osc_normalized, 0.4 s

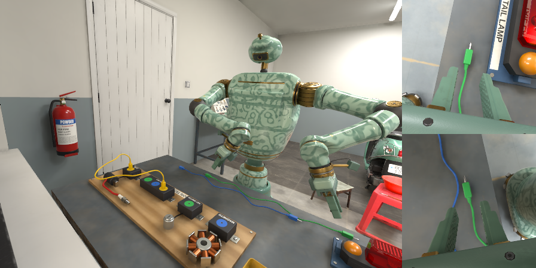R 401 -28 76, 0 -48 -88, -100 0 0, 31. L 403 439 74, -1 48 -87, 100 0 -1, 31. Base. Camera 1088 405 423, -76 -60 -24, -63 77 7

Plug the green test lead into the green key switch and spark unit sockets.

[0.012, -0.192, -0.277, -0.002, -0.004, 0.008, 0.68, -0.015, 0.174, -0.270, 0.014, 0.003, 0.013, 0.44, 0.000, 0.000, 0.000]
